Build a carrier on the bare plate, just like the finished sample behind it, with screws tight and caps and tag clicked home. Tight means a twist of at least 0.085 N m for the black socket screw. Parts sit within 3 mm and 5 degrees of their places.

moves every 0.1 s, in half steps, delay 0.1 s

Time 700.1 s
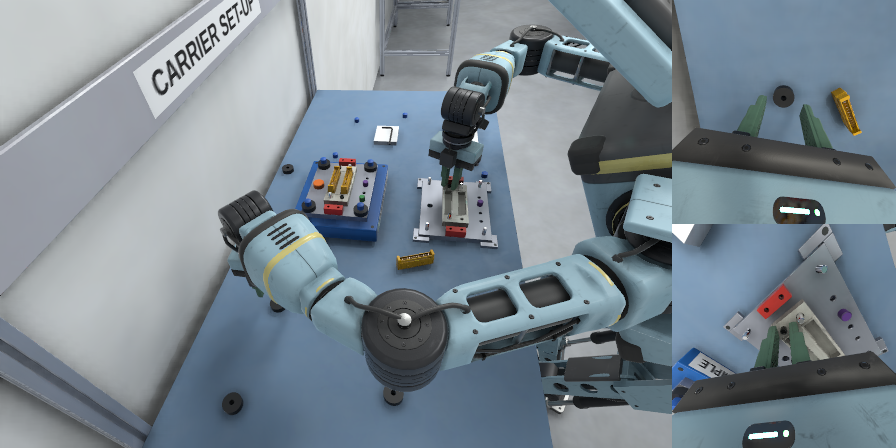C545 R555657432499600500585501447016e608599490 L453654358499600501598501480048e509603303

R500500500500384500500
R500500500500382502500e500494500
R500500500500382502500
R500500500502382500500
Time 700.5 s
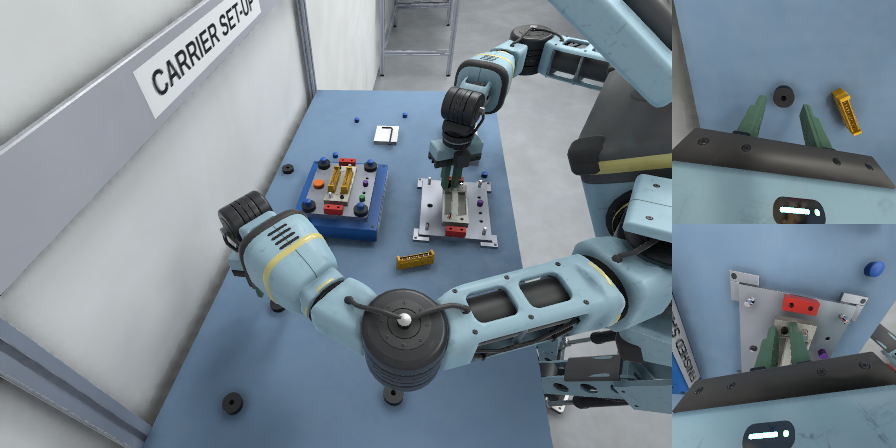C545 R555657432498600500595502532016e608599490 L453654358500600501598501480048e509603303

R500500500502382500500
R500500500500382500500
R500502502500382500500e500494500
R500500502502382500500
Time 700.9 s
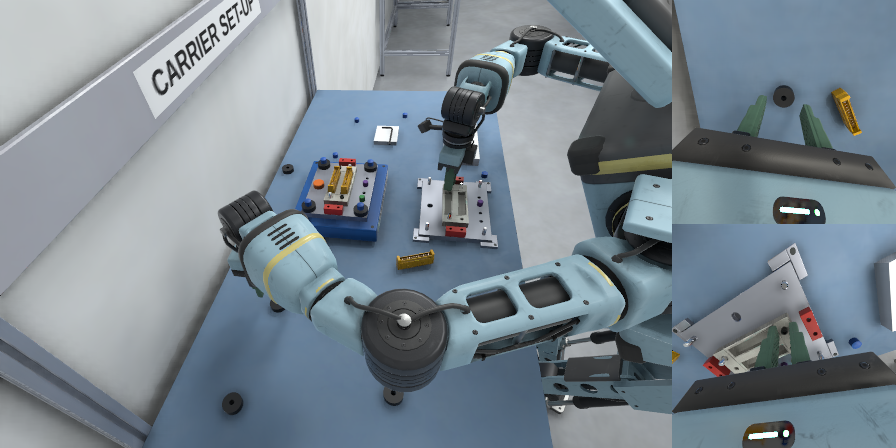C545 R555657432499600500535501593016e608599490 L453654358499600501598501480048e509603303

R500500500502382500500
R500500498500382500500
R500500500500396500500
R500500500500438500500
